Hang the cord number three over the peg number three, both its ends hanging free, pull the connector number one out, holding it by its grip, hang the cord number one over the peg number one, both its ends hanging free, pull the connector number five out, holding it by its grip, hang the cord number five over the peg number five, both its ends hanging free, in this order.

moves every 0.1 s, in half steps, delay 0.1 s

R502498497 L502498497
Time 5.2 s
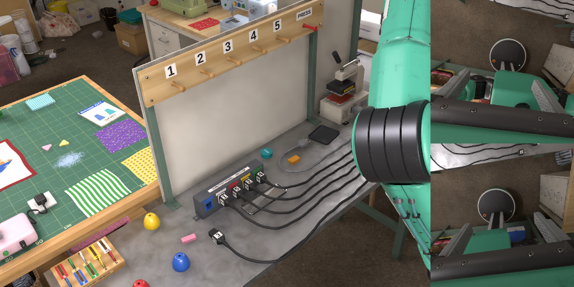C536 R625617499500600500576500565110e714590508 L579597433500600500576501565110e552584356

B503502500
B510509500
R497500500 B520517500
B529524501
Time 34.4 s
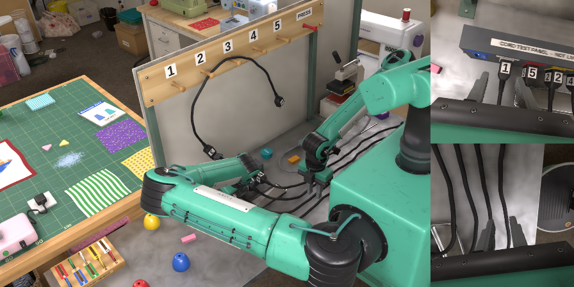C536 R561768524500600500570500429026e634670562 L485757520469587539578500563048e454667432

R503522493 L496518509
R506536492 L495530515
R507544490500502500500 L493538519
R506538492 L493538515
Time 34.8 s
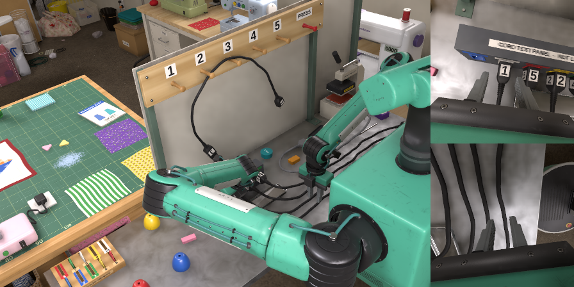C536 R562774523500600500570500429026e633674562 L484762523469587539578500563048e456671435

R504528495 L492532507
R502518496 L494524504
R499510497 L497516501
L498506499
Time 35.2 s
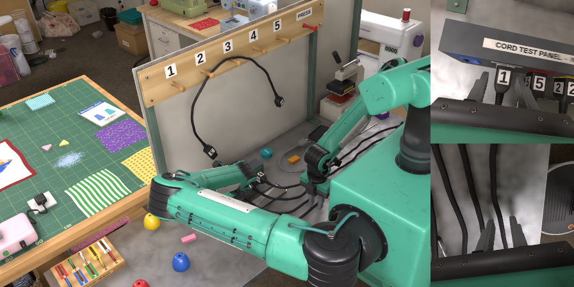C536 R562780522500600500570500428026e632678562 L482769526469587539578500563048e457675436

R501500498
hold
L501498498500500500460
L501498498500500500460
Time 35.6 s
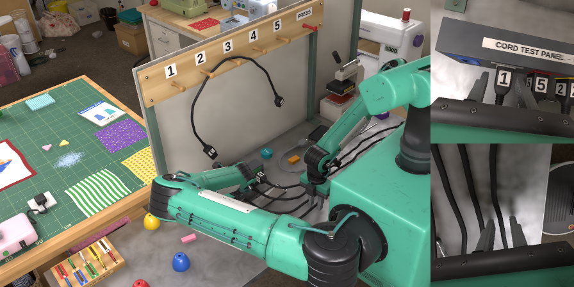C536 R562780522500600500570500428026e632678562 L482770526469587539578500563048e457675436

L501498498502500501461
hold
L501498498500500500500
hold
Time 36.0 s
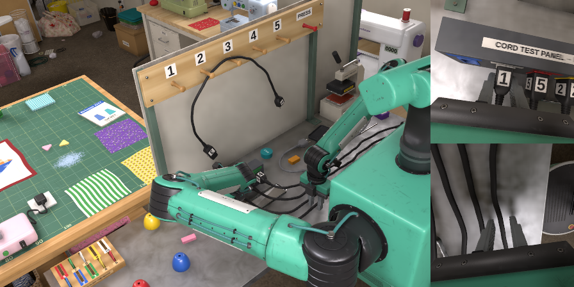C536 R562780522500600500570500428026e632678562 L482770526468586539578500563025e457676436

hold
L503498493
L509498486
L513498482
L519498473
L528498464
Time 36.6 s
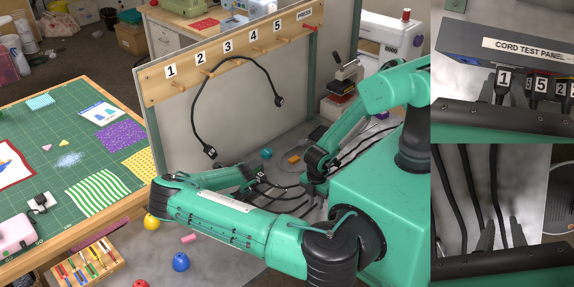C536 R562780522500600499570499428026e632677562 L482770526468586540578500562025e457676436

L534496456
L538492451
L529488461
L512494484
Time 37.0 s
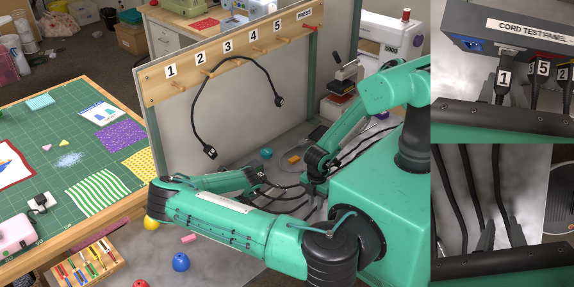C536 R562780522500600500570500428026e632678562 L487769519468586539578500562025e456675434

L501500498
hold
R498500499500500500473
hold
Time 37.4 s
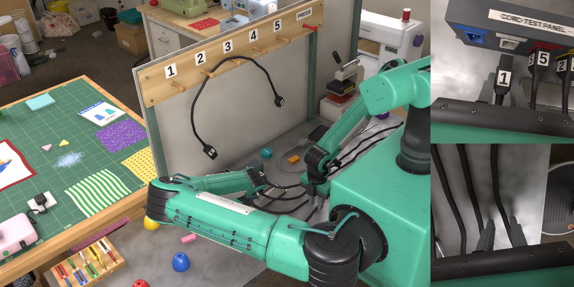C536 R562780522500600500570500428026e632678562 L489769517469587539578500562025e455675433

hold
hold
hold
hold
R497484497 L503492495497498497500
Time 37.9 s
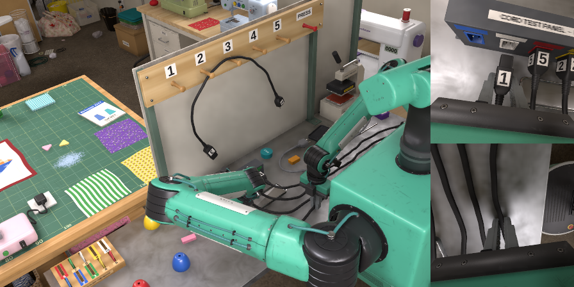C536 R562780522500600500570499428008e632678562 L489769517469587539578500562025e455675433

R494464493 L504486491494498495500
R491438487502502501500e497462503 L508480484489500490500
R487416481500504500500 L510472478483500485500e495474496
R484402477500504500500 L513468477479500484500
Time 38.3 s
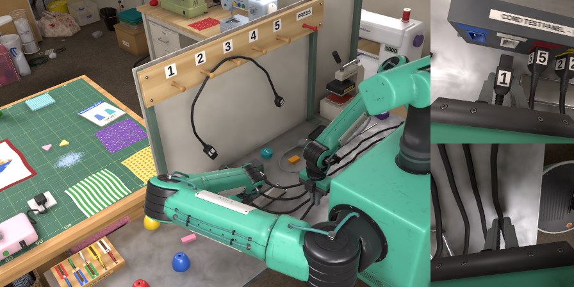C536 R561771521500600500569500428008e632670562 L490766515473591533578500563025e454671432

R481398478500504500500 L513466477479500484500
R483398479 L514472474479500484500
R483396479500504500500 L514474474480498482500
R484398477 L515480472480498482500
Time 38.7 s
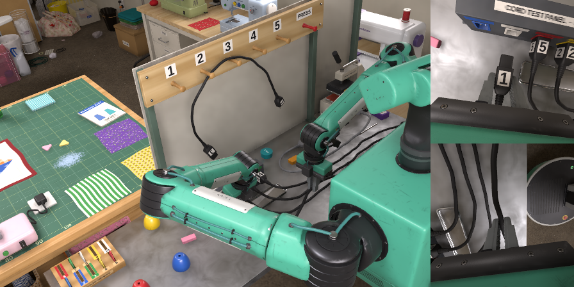C536 R557749516500600500568500426008e631659562 L493759510486597518578500562025e453666430

R482396476500504500500 L517486468479498484500
R481396478e490444489 L518488466479500484500
R481396478500504500500e491442487 L519490465479500484500e496502500
R482396476500504500500e489446486 L518490466479498484500
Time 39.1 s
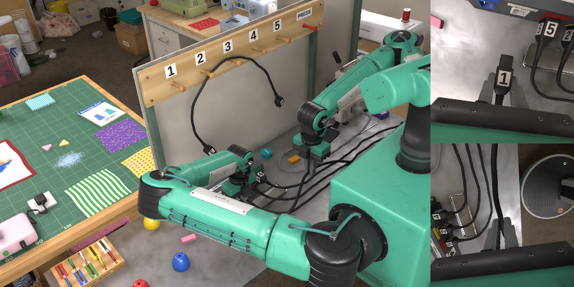C536 R554729513500600500566500425008e631650560 L496757505497600504578500562025e453667429

R484396477500504500500e489448486 L518488466479498484500
R483396479498504499500e488448483 L518490466479498484500
R483398479498504499500 L515488467478500485500
R485402480500504500500 L515486467480500486500
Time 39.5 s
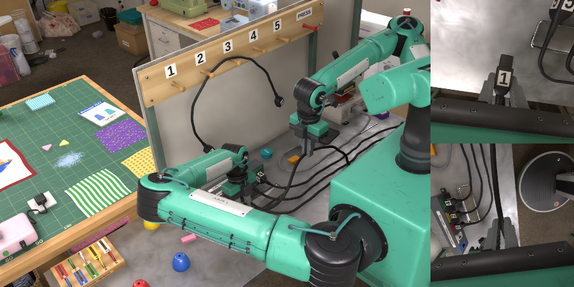C536 R550707509500600500564500424008e629638557 L500755497510599488578499563025e452667428

R488408483 L515484472482500487531
R492420488501502498500 L509478480486500491500
R496432494e497466483 L505472489492500494500
R495438497502500501500 L501466498
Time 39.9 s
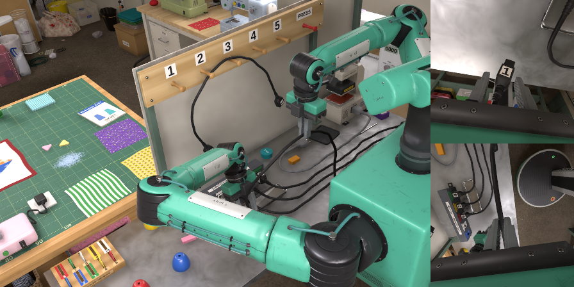C536 R547687505500600500563500422008e628629553 L502751492520595475578500562055e452669427

R490440498504500502500 L496462500
R479442502505500503500 L487464494501500503500
R469442505506500505500 L473470481505500504500
R457442507509500509500 L452476465511500510500e474474442
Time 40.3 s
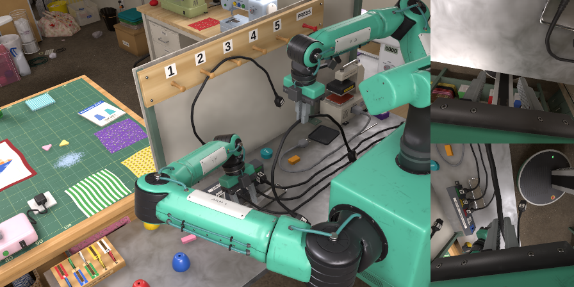C536 R544674506498600502563502422008e627623550 L501744491520594474578500562056e451665426

R446444506513500510500 L433482449518500513500e470470422
R436444510516502512500 L423486438519500516500
R425448514518502513500 L420488434519500516500
R415458516519500516500e447472471 L423492433521500516500
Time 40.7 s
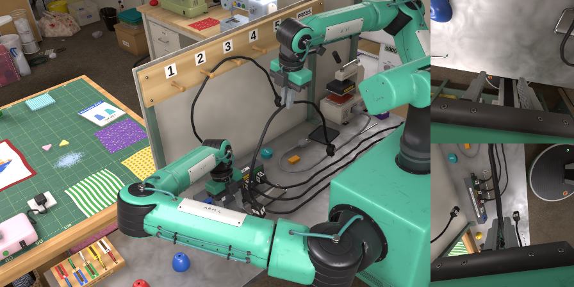C536 R530660509490599512561516423008e617615544 L485739480510599487578500562056e443659402

R407472521521500516500e441478470 L424496430520500518500
R404484522523500517500e438488471 L431498424520500518500
R401494523524500520500e436494472 L438502420519500516500
R400494522524500520500e436496472 L443504423519500516500
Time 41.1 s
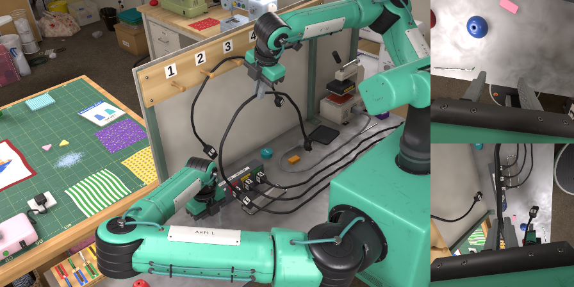C536 R509656513479594527558534427008e604611537 L469739463497600504578500562056e441659374

R401494523524500520500e435498470 L450506426517500515500
R403496524524500520500 L464504444512500512500
R407496521522498519500 L478502466507498508500
R415494522521498516500 L490500484505500504500
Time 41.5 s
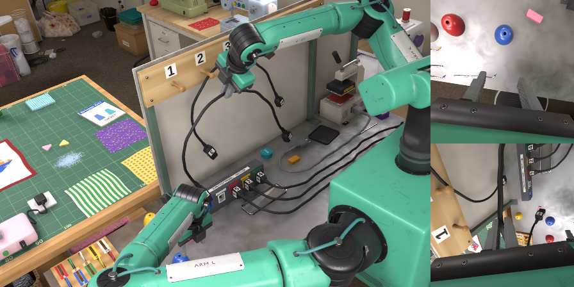C536 R489655517468585541553552433008e593611531 L460740450489598515578500562056e443662356

R426494521519500516500
R436494514517500515500
R447496511515500511500
R458496509511500510500
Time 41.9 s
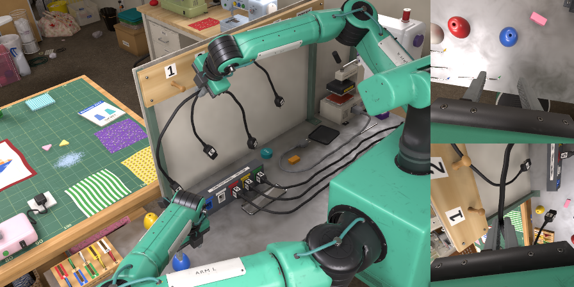C536 R469654521458574553546567442008e580613524 L458741448487598517578500562056e444663352

R470496508507500508500
R480496506506498505500
R489496504
R499498502502500501500
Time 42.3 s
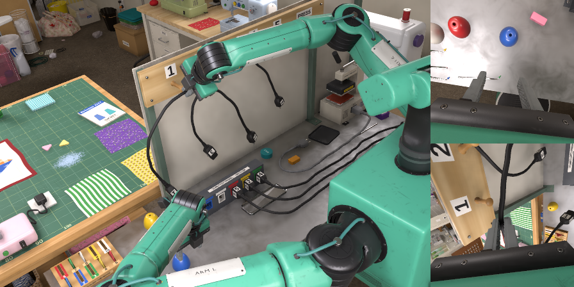C536 R462654523454569556543573446008e576614522 L458741448487598516578500562056e444663352

R503498499
R503498497502500501500
R505496498
hold
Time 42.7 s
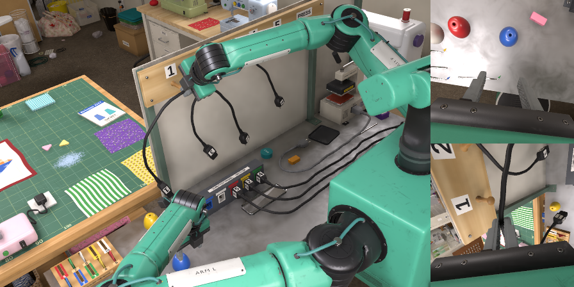C536 R462654523454568557543573447008e576614521 L458741448487598516578500562056e444663352

hold
hold
R506498501 L504498500
R509498500 L505496503
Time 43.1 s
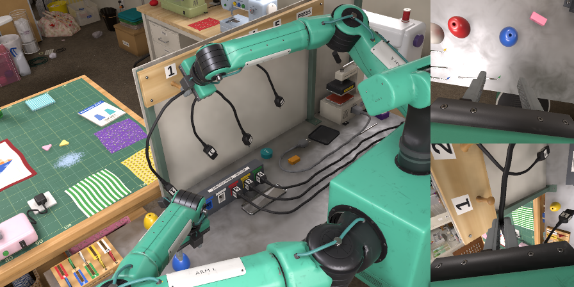C536 R462654523454568557543573447008e576614521 L458741448487598516578500562056e444663352

hold
R504496500
hold
hold
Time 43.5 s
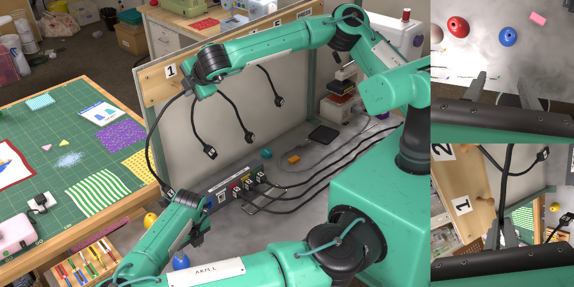C536 R462654523454568557543573447008e577614522 L458740448487598516578500562056e444663353

hold
hold
hold
hold
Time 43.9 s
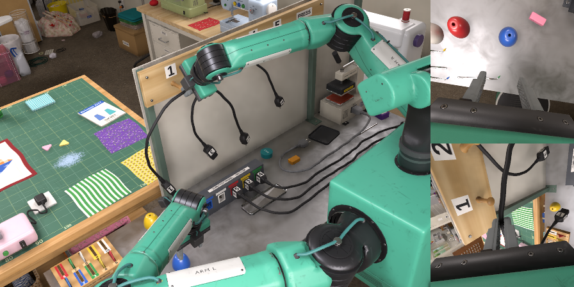C536 R462654523454568557543573447008e577614522 L458740448487598516578500562056e444663353

hold
hold
hold
hold
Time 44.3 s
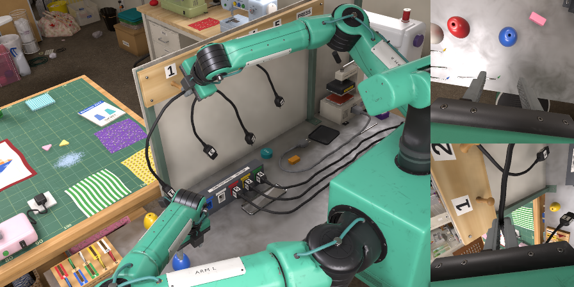C536 R462654523454568557543573447008e577614522 L458740448487598516578500562056e444663353

hold
hold
hold
hold
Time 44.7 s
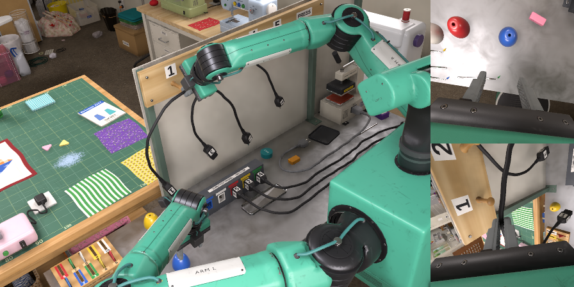C536 R462654523454568557543573447008e577614522 L458740448487598516578500562056e444663353

hold
hold
hold
hold
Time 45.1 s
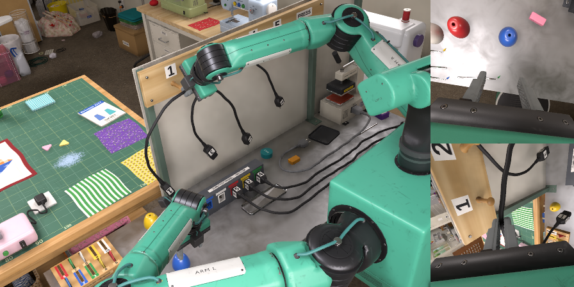C536 R462654523454568557543573447008e577614522 L458740448487598516578500562056e444663353

hold
hold
hold
hold
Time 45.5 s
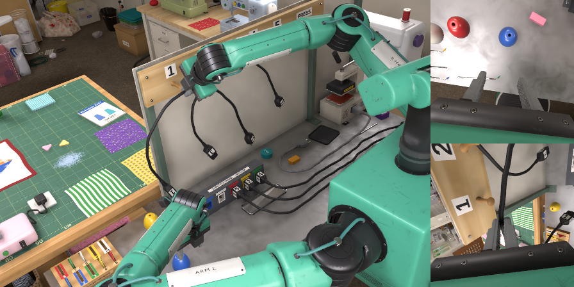C536 R462654523454568557543573447008e577614522 L458740448487598516578500562056e444663353

hold
hold
hold
hold
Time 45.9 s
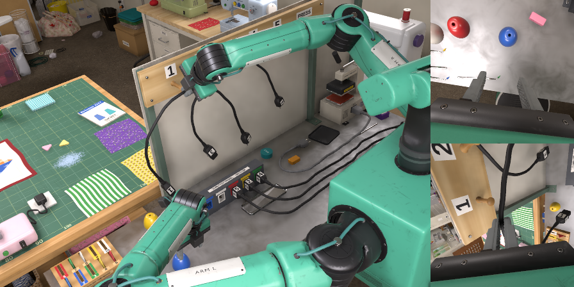C536 R462654523454568557543573447008e577614522 L458740448487598516578500562056e444663353

hold
hold
hold
hold
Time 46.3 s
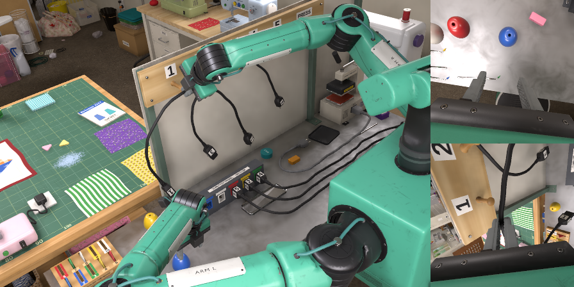C536 R462654523454568557543573447008e577614522 L458740448487598516578500562056e444663353

hold
hold
hold
hold
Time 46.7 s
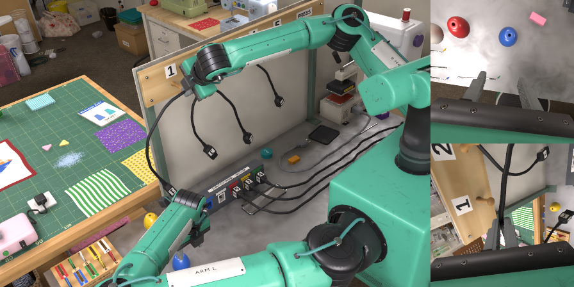C536 R462654523454568557543573447008e577614522 L458740448487598516578500562056e444663353

hold
hold
hold
hold
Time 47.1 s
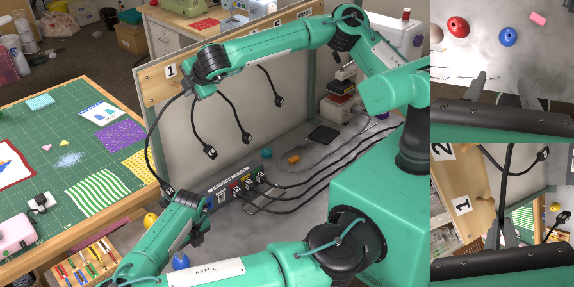C536 R462654523454568557543573447008e577614522 L458740448487598516578500562056e444663353

hold
hold
hold
hold
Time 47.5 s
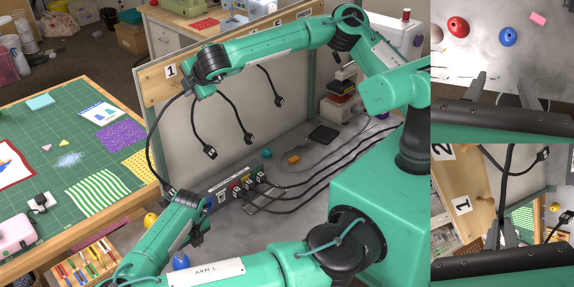C536 R462654523454568557543573447008e577614522 L458740448487598516578500562056e444663353

hold
hold
hold
hold
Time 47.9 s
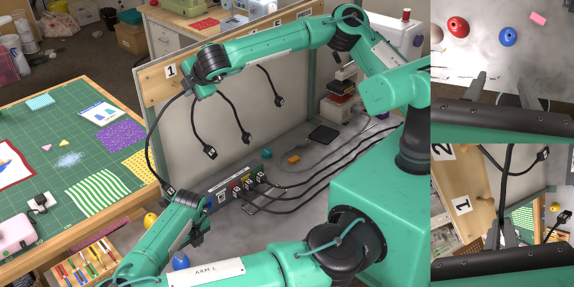C536 R462654523454568557543573447008e577614522 L458740448487598516578500562056e444663353

hold
hold
hold
hold
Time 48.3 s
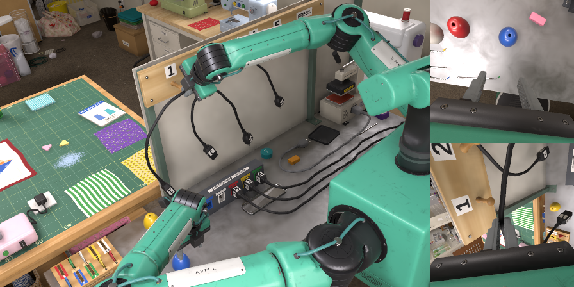C536 R462654523454568557543573447008e577614522 L458740448487598516578500562056e444663353

hold
hold
hold
hold
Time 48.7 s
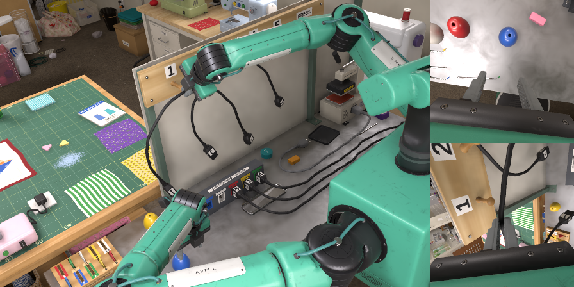C536 R462654523454568557543573447008e577614522 L458740448487598516578500562056e444663353

hold
hold
hold
hold
